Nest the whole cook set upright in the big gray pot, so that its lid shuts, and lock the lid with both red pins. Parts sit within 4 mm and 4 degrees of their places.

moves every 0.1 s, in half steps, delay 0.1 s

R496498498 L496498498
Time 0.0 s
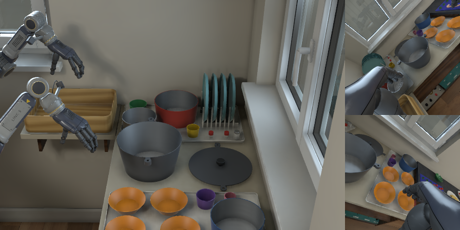C531 R424730589500600500598500478096t515488623i521606624m504606625r487607622l472604602e354727550 L394715691500600500402500522096t515512623i521394624m504394625r487393622l472396602e319718719

L504504485500498500500
L514516464500496500500
L524528443500494500500
R499500498 L532534425500494500500
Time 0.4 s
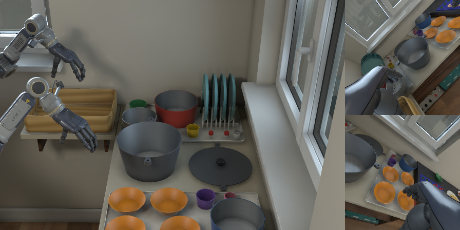C531 R423730589500600500598500478096t515488623i521606624m504606625r487607622l472604602e355727550 L397718685499600500402499519096t515512623i521394624m504394625r487393622l472396602e323719718

L535538416502492499500
L535540413502492499500e551508482
L537540412499492498500e554502480
L537542412499490498500
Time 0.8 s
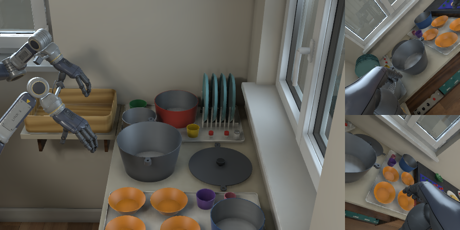C531 R424730589500600500598500478096t515488623i521606624m504606625r487607622l472604602e354727550 L406727666499600500401499513096t515512623i521394624m504394625r487393622l472396602e334721714

L535542413500490500500
L536540415500492500500
L538540414500492500500
L538542414499492498500e563502455
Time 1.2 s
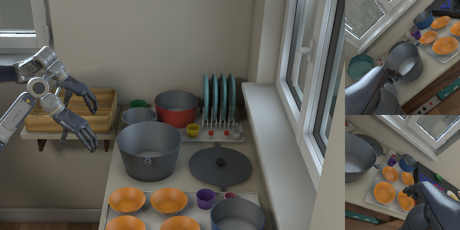C531 R424730589500600500598500478096t515488623i521606624m504606625r487607622l472604602e354727551 L414736650499600500400499507096t515512623i521394624m504394625r487393622l472396602e345722709

L536542415499492498500
L535540413502490499500
L533538417502492499500
L532536425499492498500
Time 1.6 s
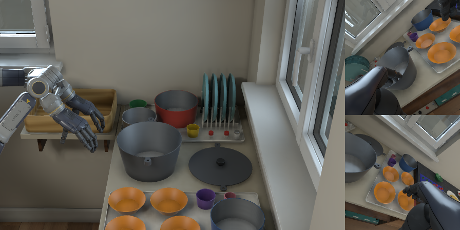C531 R424730589500600500598500478096t515488623i521606624m504606625r487607622l472604602e355727551 L422745631499600500400499501096t515512623i521394624m504394625r487393622l472396602e359722697

L526530439499494498500
L519520453499496498500e527498462
L510512472
L501502487500498500500
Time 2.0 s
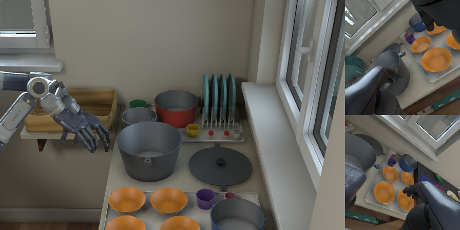C531 R424730589500600500598500478096t515488623i521606624m504606625r487607622l472604602e355727551 L428751619500600500400499497096t515512623i521394624m504394625r487393622l472396602e368723686

L498498497
hold
hold
hold
L496498498
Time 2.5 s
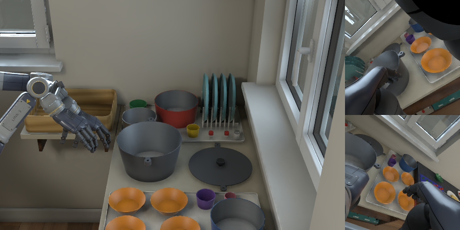C531 R424730589500600500598500478096t515488623i521606624m504606625r487607622l472604602e354727551 L428751618499600500400499496096t515512623i521394624m504394625r487393622l472396602e368723685

L496496498
L496496498
hold
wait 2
B504503502
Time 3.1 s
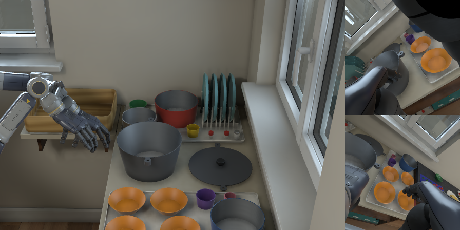C531 R424730589500600500598500478096t515488623i521606624m504606625r487607622l472604602e354727551 L428751618499600500400499496096t515512623i521394624m504394625r487393622l472396602e368723685

B511507506
B519511509
L504504502500500500500 B526515512
B532519516
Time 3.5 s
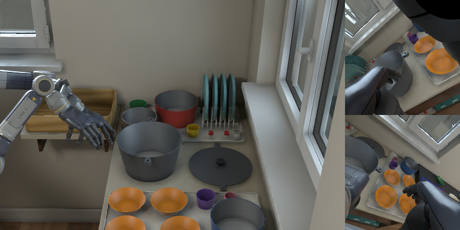C531 R432730595500600500598500481096t515488623i521606624m504606625r487607622l472604602e364727555 L435751624500600500400500493096t515512623i521394624m504394625r487393622l472396602e374723690

B537523519
B542526521
B546529523
B549531525
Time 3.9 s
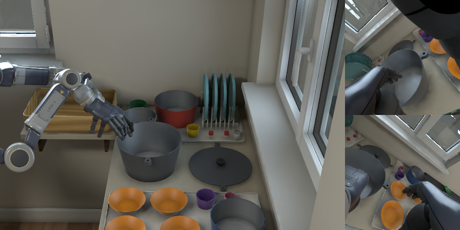C531 R449730610500600500599500486096t515488623i521606624m504606625r487607622l472604602e380727564 L451751639500600500401500488096t515512623i521394624m504394625r487393622l472396602e384723699

B552533526
B553534527
B554534528
B553533527
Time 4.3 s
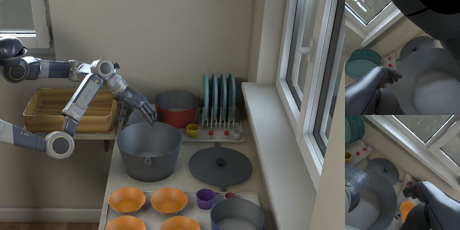C531 R476730637500600500600500495096t515488623i521606624m504606625r487607622l472604602e415727587 L476751666499600500402499479096t515512623i521394624m504394625r487393622l472396602e405723722

B552532526
B549531525
B546529523
B541526521
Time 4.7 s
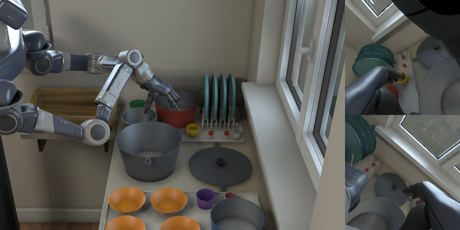C531 R495730658500600500600500502096t515488623i521606624m504606625r487607622l472604602e434727602 L492751687499600500404499472096t515512623i521394624m504394625r487393622l472396602e416723736

B537523519
B531519516
B525515512
B518511509
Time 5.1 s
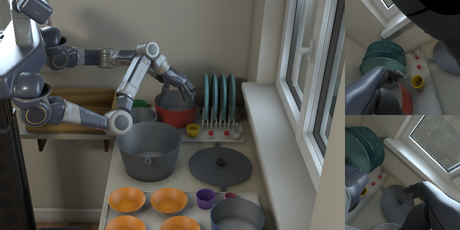C531 R510730677500600500600500508096t515488623i521606624m504606625r487607622l472604602e455727620 L505751706499600500406499467096t515512623i521394624m504394625r487393622l472396602e428723753

B511507506
hold
hold
hold
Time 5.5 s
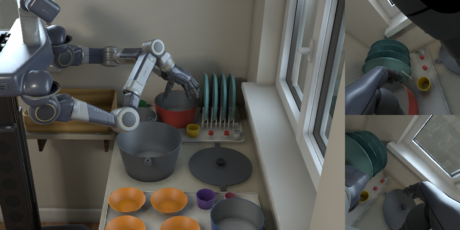C531 R511730681500600500600500509096t515488623i521606624m504606625r487607622l472604602e457727623 L507751709500600500406500466096t515512623i521394624m504394625r487393622l472396602e430723755

hold
hold
hold
hold
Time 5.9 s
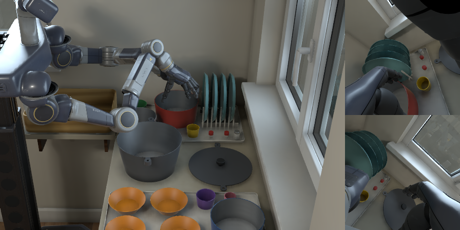C531 R512730681500600500600500509096t515488623i521606624m504606625r487607622l472604602e457727623 L507751709500600500406499466096t515512623i521394624m504394625r487393622l472396602e430723755

hold
hold
hold
Li501500500r500511501l500502501
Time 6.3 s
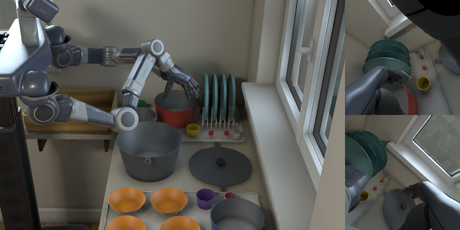C531 R511730680500600500600500509096t515488623i521606624m504606625r487607622l472604602e457727623 L507751709500600500406500466096t515512623i521394624m504394625r487393622l472396602e430723755

Li502500500m501500500r500542494l502524507
Li502500500m502500500r502563467l506554496
Lr503550448l507560468
Ll505537455
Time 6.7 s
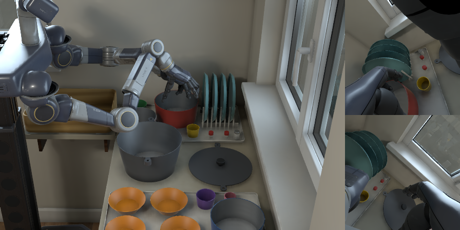C531 R512730681500600500600500509096t515488623i521606624m504606625r487607622l472604602e457727623 L507751709500600500406500466096t515512623i523394624m506394625r489458590l477451597e430723755

Ll501510466
Ll500500486
Rt500501500i500499500m500499500r500499500 Lr500499495l500499494
R499502481t500509501i500491501m500491500r500491500l500493504
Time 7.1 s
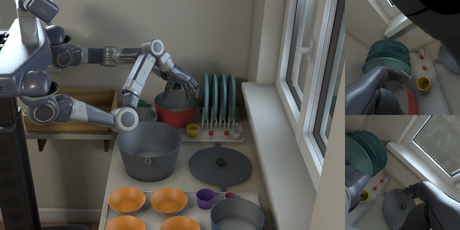C531 R512730680500600500600500509096t515488623i521606624m504606625r487607622l472604602e457727623 L507751709500600500406500466096t515512623i523394624m506394625r490461570l478462563e430723755

R500506454500498500500t500512501i500487501m500488500r500488500l500491505
R503512426500496500500t500515501i500486501m500488500r500488500l501491504
R505516405500496500500t500513500i500488500m500488500r500488500l501490504
R506518392500496500500t500512500i500489500m500488500r500488500l500492502
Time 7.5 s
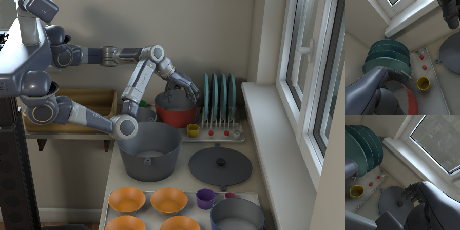C531 R513733666500600500599500511070t515505625i521588626m504591625r488591622l473593608e457733613 L507751709500600500406500466096t515512623i523394624m506394625r490460566l479461560e430723755

R505518390500496500500t500513500i500490500m500488500r500488500l500487501
R505518393500496500500t500512500i500489500m500488500r500488500l500488500
R505518393500496500500t500510500i500488500m500488500r500488500l500488500
R506518392500494500500t500509500i500487500m500488500r500488500l500488500e481528433
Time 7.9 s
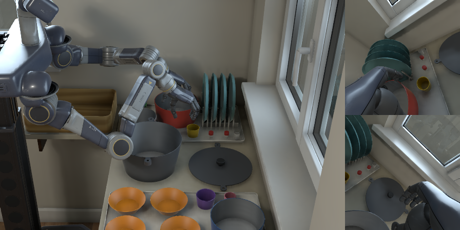C531 R514737643500600500599500514040t515519624i521574626m504575625r488575622l472577609e454742598 L507751709500600500406500466096t515512623i523394624m506394625r490460566l479461560e430723755

R506520392t500509500i500492500m500488500r500488500l500489500
R506520392499496503500t500509500i500494500m500495500r500495500l500495500
R505518393500494500500t500503500i500496500m500496500r500496500l500497500
R505518393500494500500i500498500m500499500l500498500
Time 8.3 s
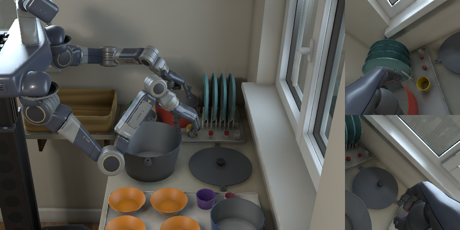C531 R516741619500600500598500518021t515529625i521564626m504565626r488565622l472567609e448748586 L507751709500600500406500466096t515512623i523394624m506394625r490460566l479461560e430723755

R506518392500496500500t501509497i500493498m500495499
R506518392500496500500t500501500i500499500m500499500
R505518393500496500500t501509498i500496499m500498499
R506520395498496501500t499497501i500503500m500501500
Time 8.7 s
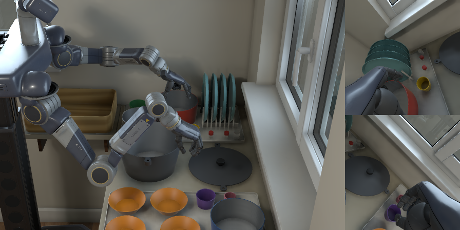C531 R517745596500600501598500521014t516533624i521561625m504562625r488564622l472566609e442751576 L507751709500600500406500466096t515512623i523394624m506394625r490460566l479461560e430723755

R506520395500496500500
R505518397500496500500
R505516405500496500500i500501501e487492463
R505512422499496498500
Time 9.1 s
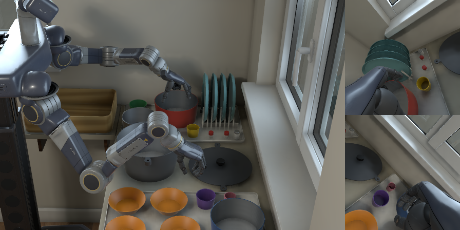C531 R519749576499600500597500524017t515531624i521563625m504563625r488564622l472566609e440751571 L507751709500600500406500466096t515512623i523394624m506394625r490460566l479461560e430723755

R501508441
R500504464
hold
hold
